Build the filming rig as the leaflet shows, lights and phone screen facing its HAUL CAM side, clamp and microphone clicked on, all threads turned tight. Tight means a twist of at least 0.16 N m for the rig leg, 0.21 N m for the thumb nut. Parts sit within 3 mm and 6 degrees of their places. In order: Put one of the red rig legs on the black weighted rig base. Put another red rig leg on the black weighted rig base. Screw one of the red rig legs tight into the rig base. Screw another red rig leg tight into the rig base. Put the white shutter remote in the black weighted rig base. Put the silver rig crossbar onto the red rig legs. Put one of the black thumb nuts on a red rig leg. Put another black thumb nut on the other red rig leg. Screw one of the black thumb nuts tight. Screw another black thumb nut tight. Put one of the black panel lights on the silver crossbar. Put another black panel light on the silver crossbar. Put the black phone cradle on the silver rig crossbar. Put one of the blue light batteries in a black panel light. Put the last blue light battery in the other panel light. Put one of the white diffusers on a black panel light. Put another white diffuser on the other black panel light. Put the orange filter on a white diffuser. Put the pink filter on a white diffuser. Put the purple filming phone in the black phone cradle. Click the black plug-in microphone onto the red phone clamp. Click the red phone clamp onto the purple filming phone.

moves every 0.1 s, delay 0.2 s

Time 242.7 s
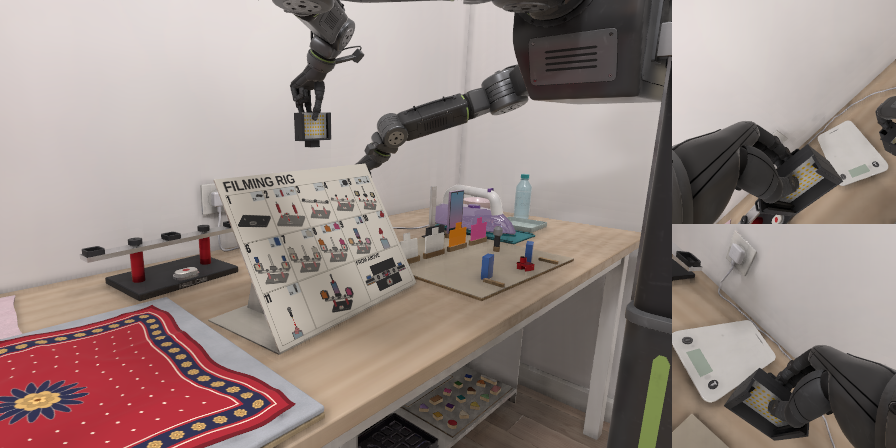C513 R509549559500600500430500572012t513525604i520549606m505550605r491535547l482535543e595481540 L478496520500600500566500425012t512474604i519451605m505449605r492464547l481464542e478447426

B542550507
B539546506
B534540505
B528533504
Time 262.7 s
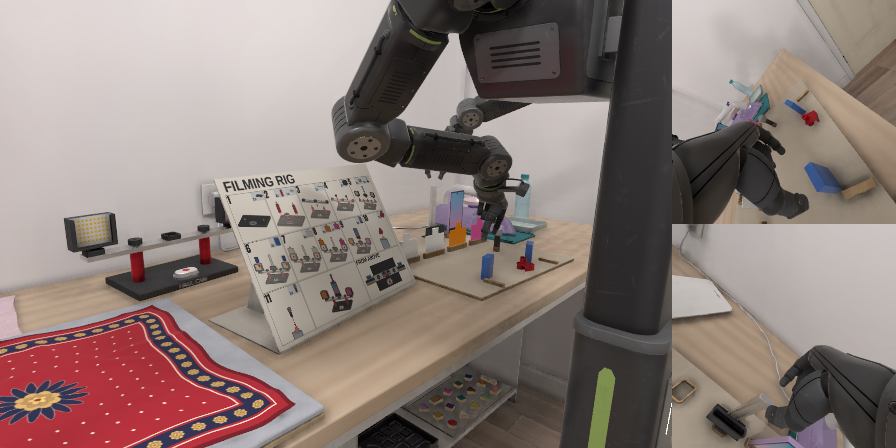C513 R572538582500600500435500576016t513519604i512559605m505536562r491534556l482533550e650464535 L587561497486599510440500420037t513495604i513427605m505464562r492466555l482467550e510503447

hold
R499513498 L500514499501501500500e506513489
R499527498500501500500 L501528498e512524479
R499538498 L501538498e516530473
R499537498t500502500i500497500 L500537497t500495500i500504500e517527474
R500526498t500504500i500494500 L500527498t500490500i500509500e513520480
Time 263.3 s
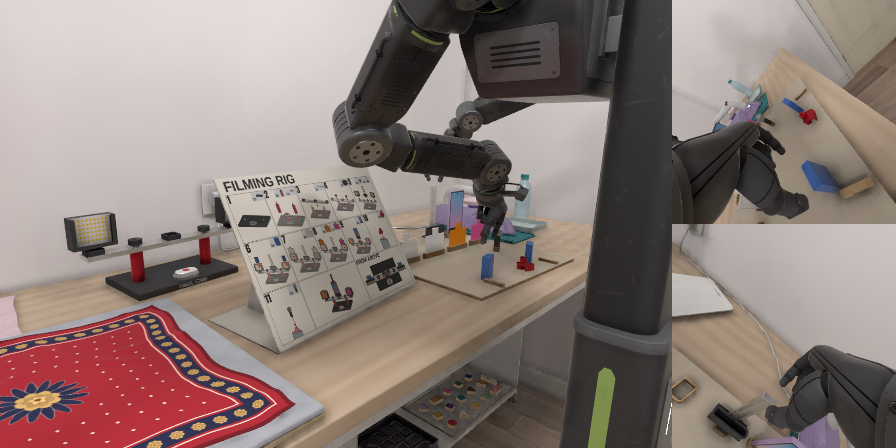C513 R572543582500600500436500576016t513519604i512559605m505536562r491534556l482533550e648466536 L587567497486598511439500421037t513495604i513427605m505464562r492466555l482467550e513509442

Rt500504500 Li500510500e509514486
Rt500504500i501494500 Li500505500
R500502498t500503500i501494500 Lt500501500
Rt500503500i501494500 Lt500497500i500504500
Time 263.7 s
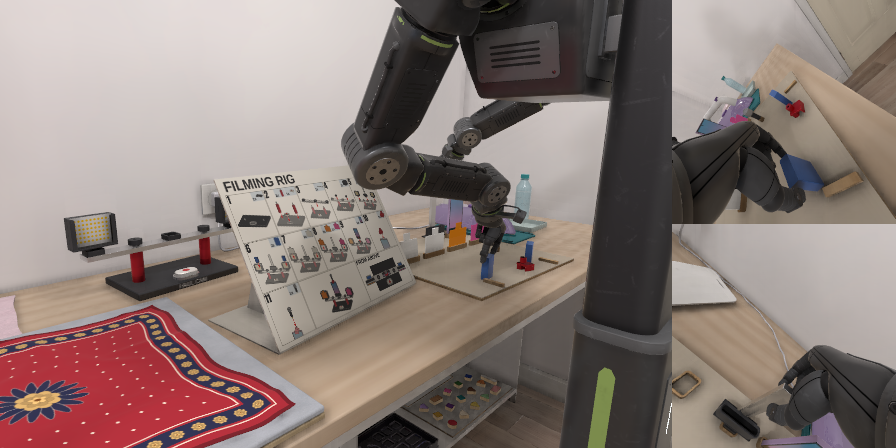C513 R572551582500600500436500577010t513522604i513554606m505536560r491534556l482533550e646469536 L587575497486598511439500421023t513486604i513436605m505464562r492466555l482467550e516514436

Rt500503500i501494500
Rt500504500i501494500 Lt500496500i500501500
Ri500494499 Lt500496500i500504500
Rt500504500i500498499 Lt500490499i501510498m500500498r500500498l500500498
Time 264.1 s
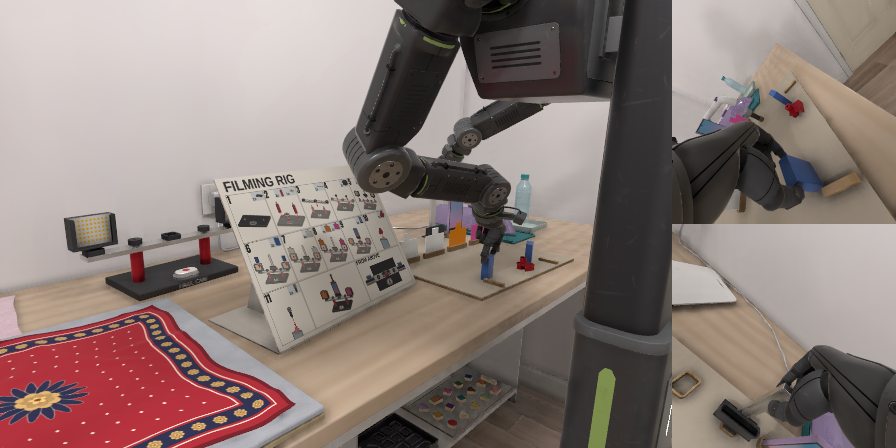C513 R572551582500600500436500577003t513526604i514547606m505536560r491534556l482533550e646469536 L587575497486598511439500421022t513485604i513437605m505464562r492466555l482467550e516514436

Rt500504500 L500497499t501486497i502516496m500500497
Rt500503499i501493498 L499485499r500500497l501500498e499503495
Rt500508497i502487496m500501500r500500498l501500498 L496469499t501484497i502516497m500500497l501499498e496504490
Rt501513495i503482493m500500498 L486455498r500500498e485499491
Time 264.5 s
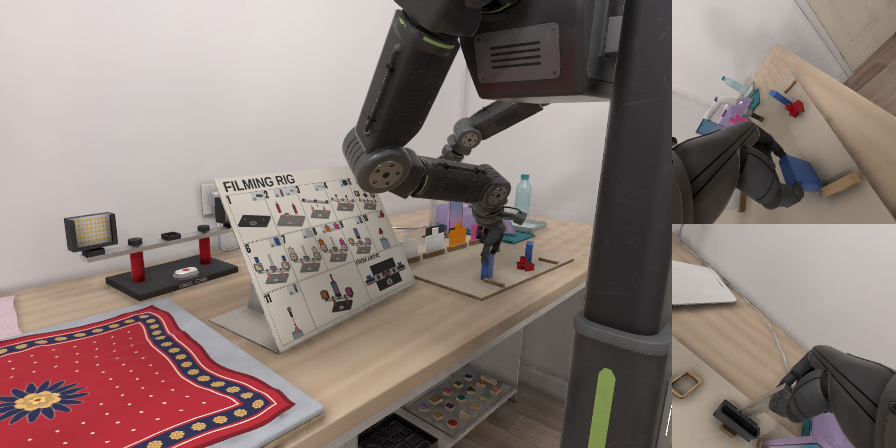C513 R572551582500600500436500577000t513529605i514547606m505536560r491534556l482533550e646469536 L587575497486598511439500421020t513484604i513439605m505464560r492466554l482467548e516514436

R501499498t501514495m500500498r500500497 L473447497m500500497r500500498l500500498
R500487498m500500498l500500498 L458447496
R498473497m500500497r500500498 L449450496m500500497r500500498l500500498
R489458492500499500500r500500498l501500498 L443454495
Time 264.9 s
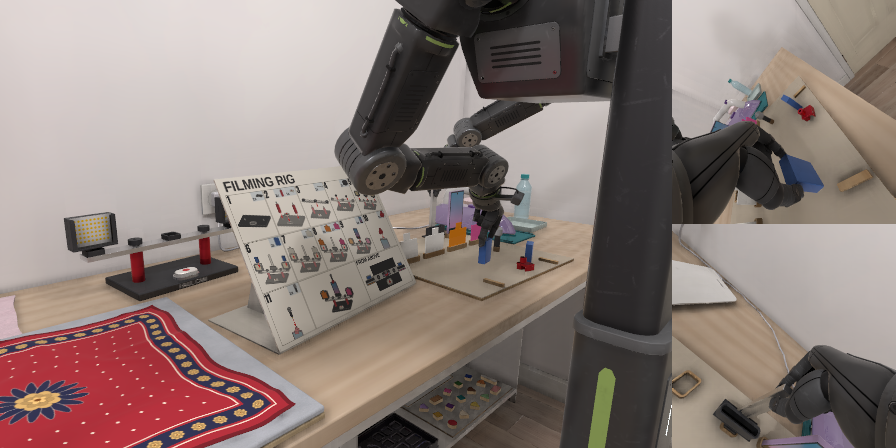C513 R572551582500600500436500577000t513529604i514544606m505537558r492534553l482533548e646469536 L582561497487598511439501421020t513484604i513439606m505464557r492466551l482466546e508513433

R478453483500497500500 L441456494m500500498r500500498l500500498
R464461474500496500500t502515495m500500498r500500498l500500498 L441456494499501501500
R453474467500495500500e478498510 L440456495
R445485464500494500500m500501498r500500498l500500498 L440456496m500499499r500499499l500499499
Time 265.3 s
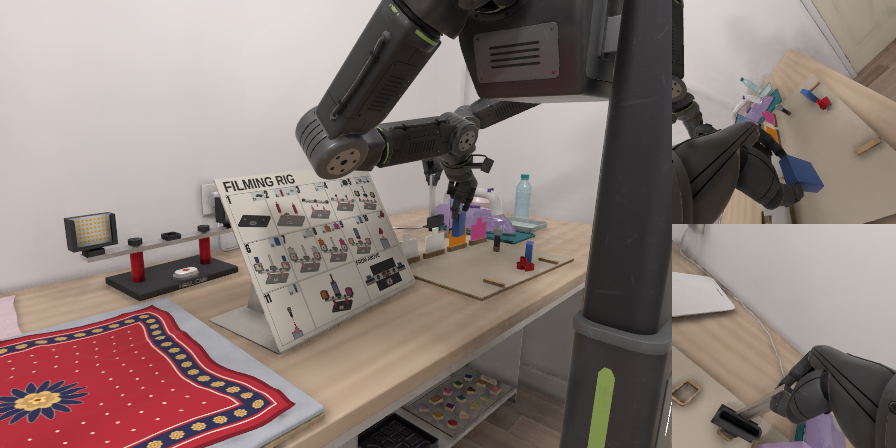C513 R568539580500600500435500576000t512529604i514544606m505537555r492534551l483533546e647465537 L564546496487598511439501421020t512484604i513439606m505464554r492466549l482466544e492504429

R443490463500494500500 L440456496500501500500
R442491462500494500500 L440456495e459457476
R443491461500494501500t503515495r500501499l500501499 L441456494
R443490461500494501500 L440455494t502484497m500499500r499499499l500499500
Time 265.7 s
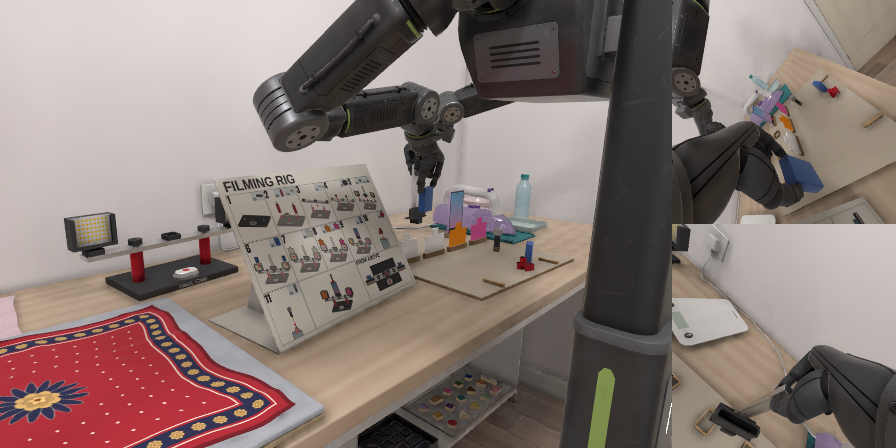C513 R550534569500600500430500572000t512529604i514544606m505538553r492533549l482533544e636467540 L544532495486598511438500422020t512484604i513439606m505463553r492465548l482465543e477492422

R445491462500494501500 L441455495
R452492467500495500500e456505504 L440455495
R462494474500496500500i502485494r500501499l500501500 L440456495
R477496483 L441456495500501500500
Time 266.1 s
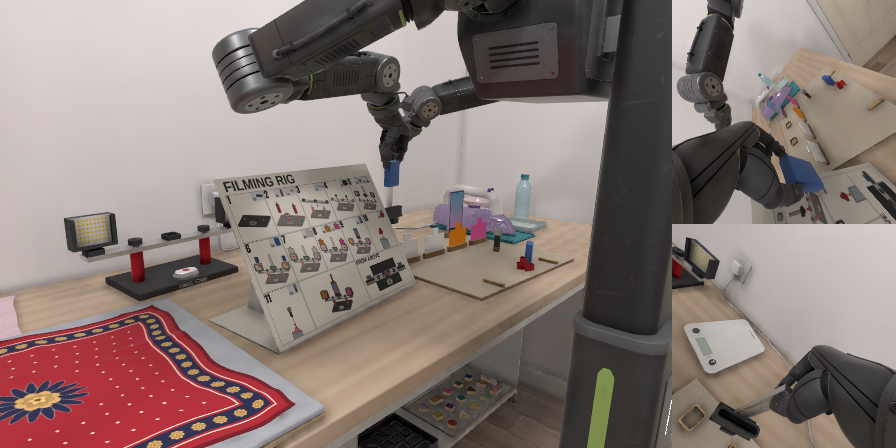C513 R532531556500600500426500567000t512529604i514544606m505538553r492534548l482534543e622470543 L525517493486598511438500422021t513484605i513439606m505462553r491465547l482465543e468479412

R489498491 L441456495
L442455495
Rt504514495i499485493r499501500 L442455495e493471481
L443456496e495472486
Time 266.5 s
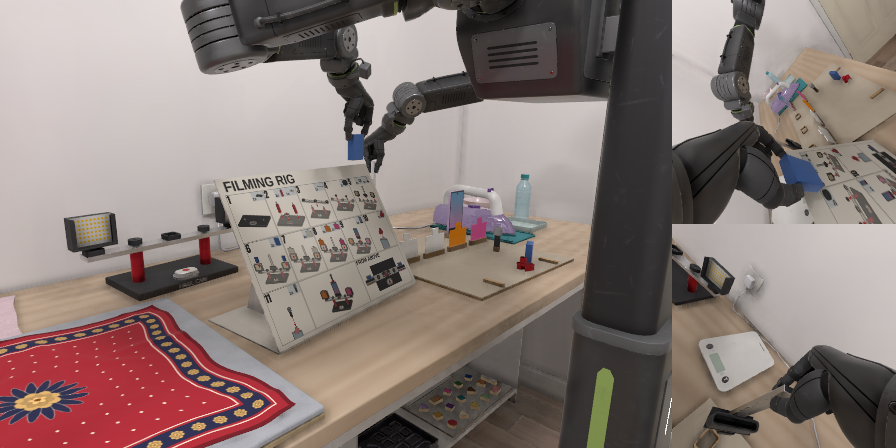C513 R524530551500600500424500565000t512529604i517543606m505538553r492535547l482535543e616470543 L505503492487598511437500423021t513484605i513439606m505462553r491465547l482464543e463468403

Rt506514495 L442456496
R501499499 L442456496
L442456495500501500500
L443457495e498474501
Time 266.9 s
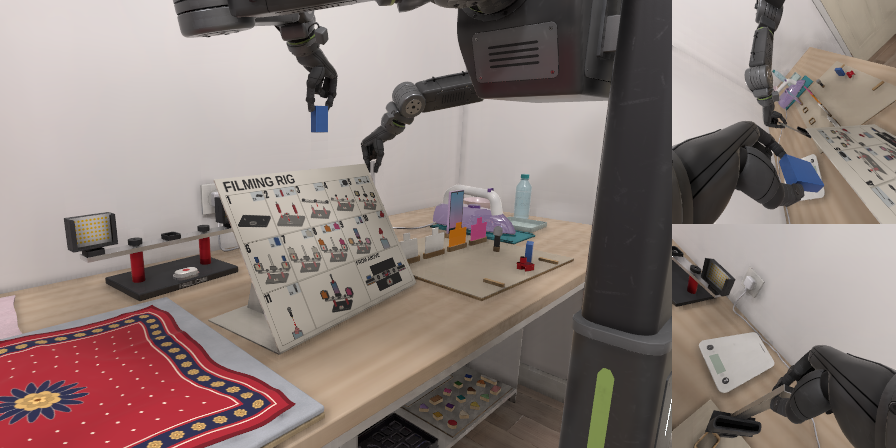C513 R524530551500600500424500565000t513529604i517544606m505538553r491536547l482535543e616470543 L486489491487598511437500423021t513484605i513439606m505462553r491465547l482464543e462460398

Re499502500 L443456495e499465503
L443456495e500459506
L442456495500500501500e502459510
L442457495e504458516
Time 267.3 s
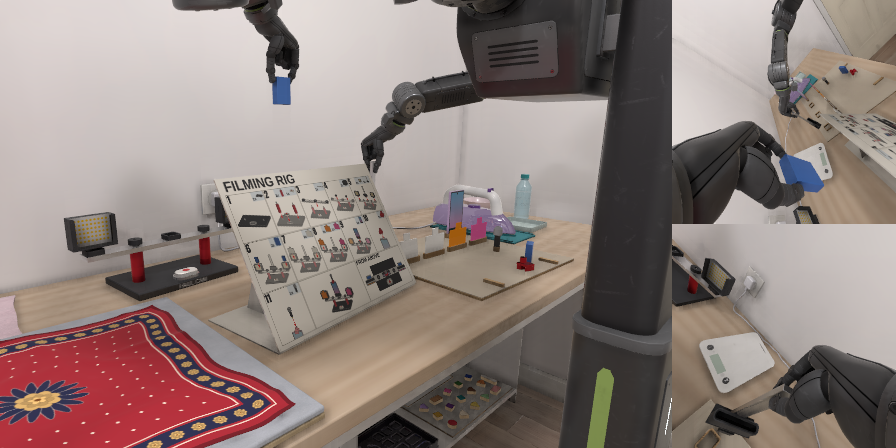C513 R524530551500600500424500565000t514529604i517544606m505538553r491536547l482535543e616471543 L466475489488599511436501423021t513484605i513439606m505462553r491465547l482464543e461450397

L442461495e506460521
L445481495500500501500e507469520
Rt505515494 L452507496e505480520
L467536497e502498509
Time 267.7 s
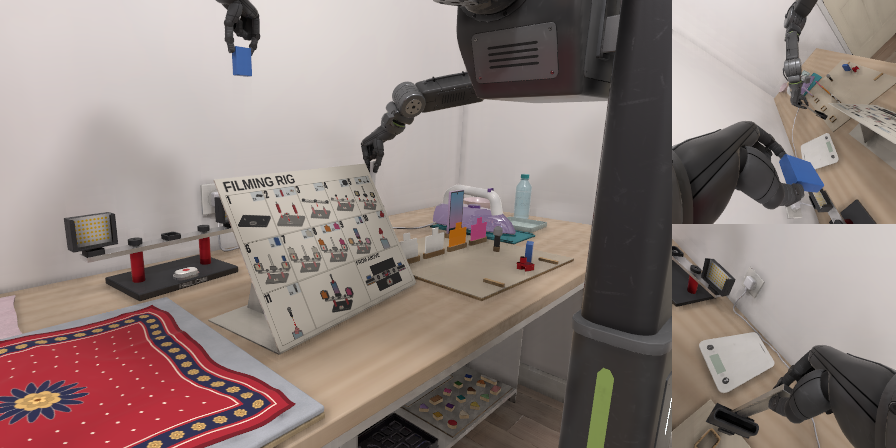C513 R524530551500600500424500565000t514529604i517544606m505538553r491536547l482535543e616471543 L447462488488599511435501424021t513484605i513439606m505462553r491465547l482464543e463438402

L482556497e497514502
L494568498e495526497
L499572498e495530497
L501573498500500501500e496533498
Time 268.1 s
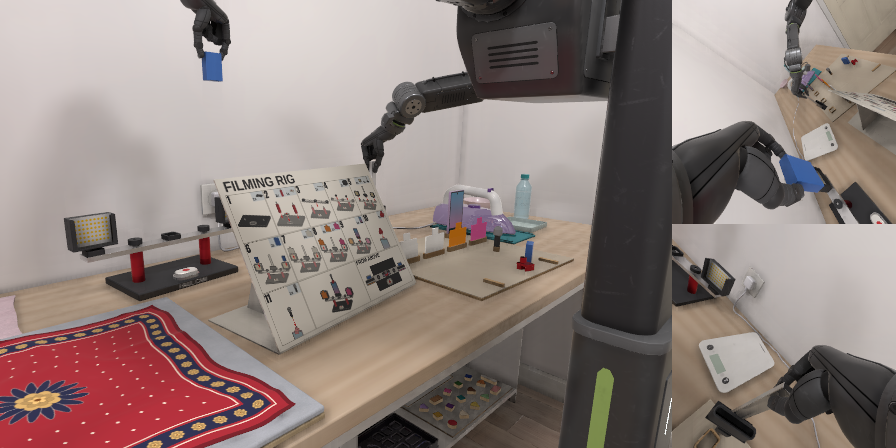C513 R524530551500600500424500565000t516529604i517544606m505538553r491536547l482535543e616471543 L436473488487599511435501424021t513484605i513439606m505462553r491465547l482464543e462439403

L502573498
L502572499
L502569499
L502560499
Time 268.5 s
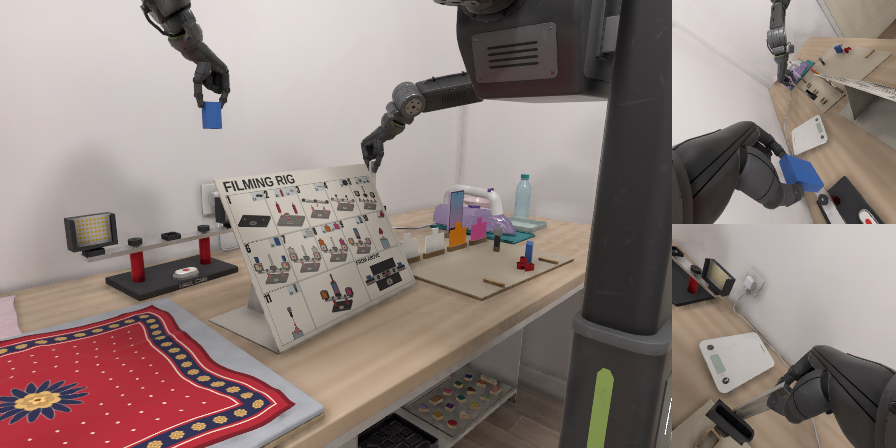C513 R524530551500600500424500565000t516529604i517544606m505538553r491536547l482535543e616471543 L436497487487599511435500424021t513484605i513439606m505462553r491465547l482464543e461450403

L502548499
L502530499
hold
hold
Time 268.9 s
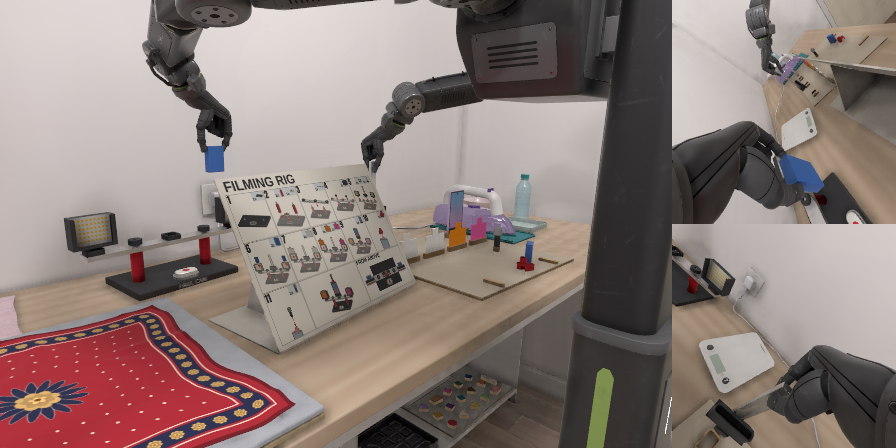C513 R523530551500600500424500565000t516529604i517544606m505538553r491536547l482535543e616471543 L436516487487599511435500424021t513484605i513439606m505462553r491465547l482464543e462459404

hold
hold
hold
hold
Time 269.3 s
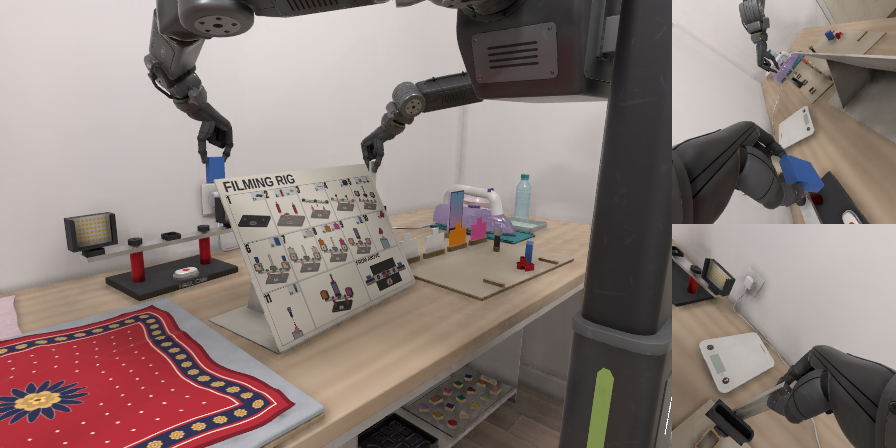C513 R524530551500600500424500565000t516529604i517544606m505538553r491536547l482535543e616471543 L436519487487598511435500424021t513484605i513439606m505462553r491465547l482464543e462460404

R501499500t501515495 L502498499
hold
R502499500
hold
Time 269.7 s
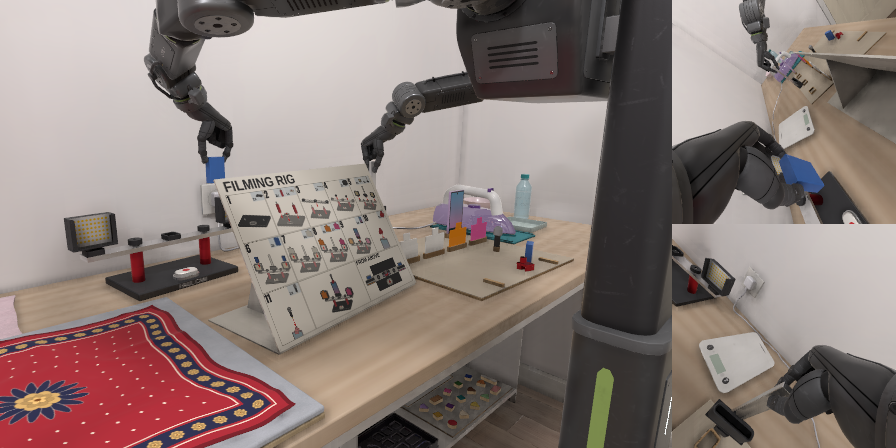C513 R524530551500600500424500565000t516529604i517544606m505538553r491536547l482535543e616471543 L436519487487598511435500424021t513484605i513439606m505462553r491465547l482464543e462460404

hold
hold
hold
B503506500
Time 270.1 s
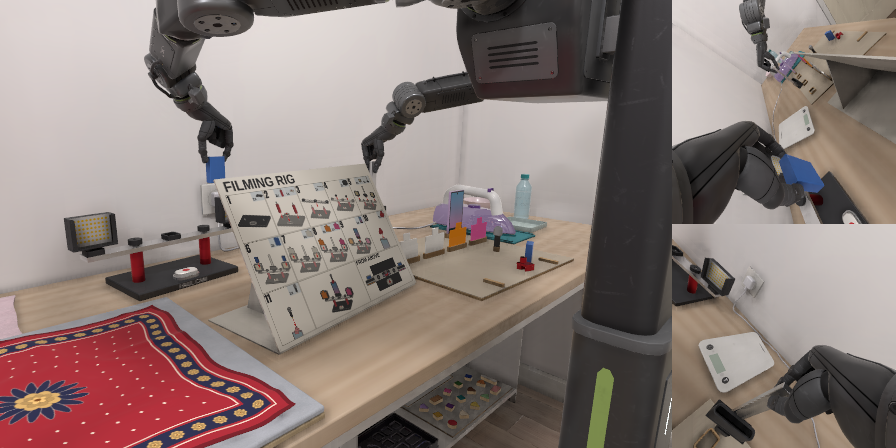C513 R524530551500600500424500565000t516529604i517544606m505538553r491536547l482535543e616471543 L436519487487598511435500424021t513484605i513439606m505462553r491465547l482464543e462460404

B509516500
B515528500
B521538500
B526547499
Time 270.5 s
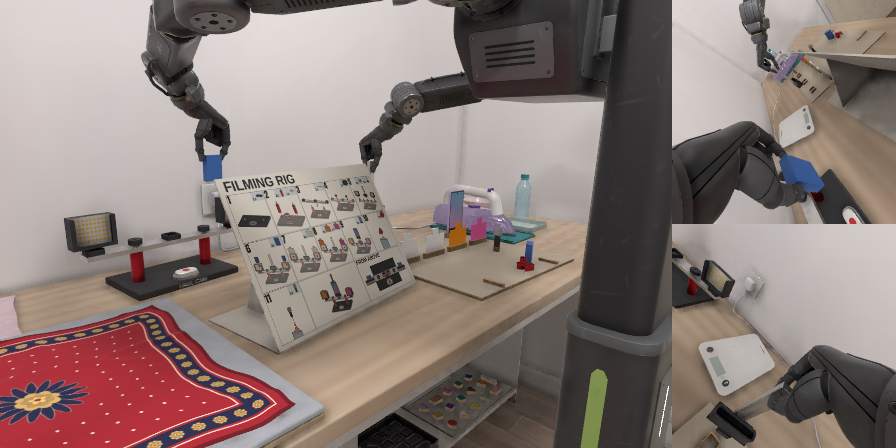C513 R519530550499600500424500565000t516529604i517544606m505538553r491536547l482535543e610471541 L431518486486598511435499424021t513484605i513439606m505462553r491465547l482464543e455460403

R497499498 B530553499
B531556499
B532557500
B531556500
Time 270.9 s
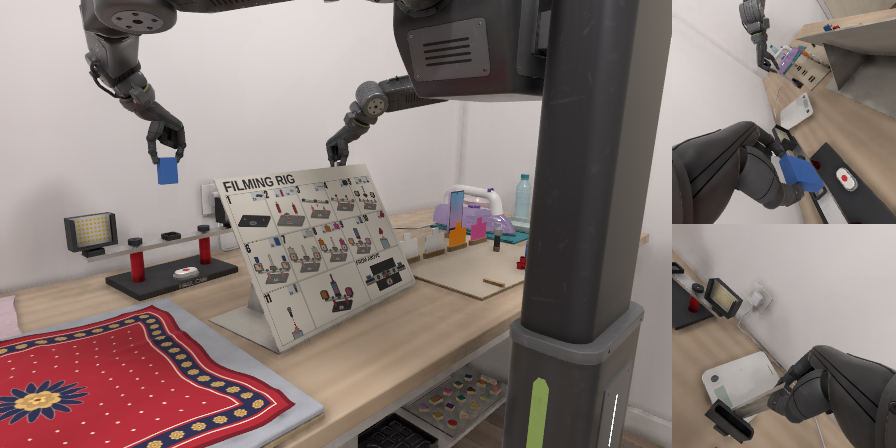C513 R494530544500600500424500565000t516529604i517544606m505538553r491536547l482535543e586471535 L406519480487599511435500424021t513484605i513439606m505462553r491465547l482464543e432460397

B529553500
B525546499
B520537499
B515527500
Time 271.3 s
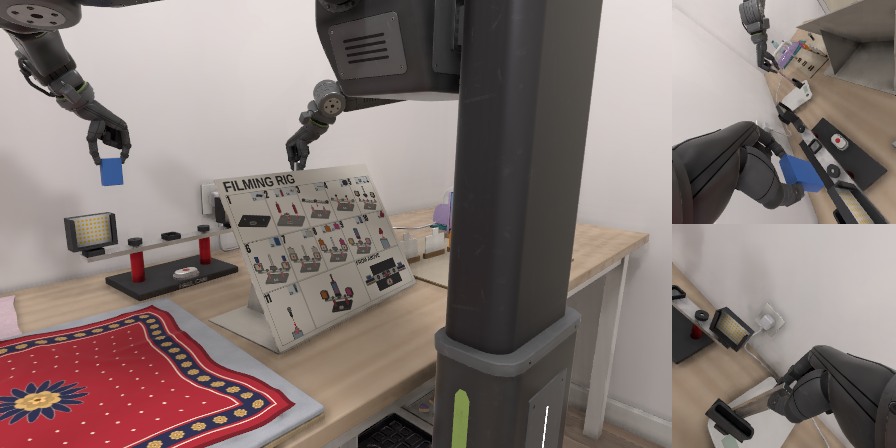C513 R469530538500600500424500565000t516529604i517544606m505538553r491536547l482535543e563471529 L381519474487599511435500424021t513484605i513439606m505462553r491465547l482464543e408459391

B509516500
hold
hold
hold
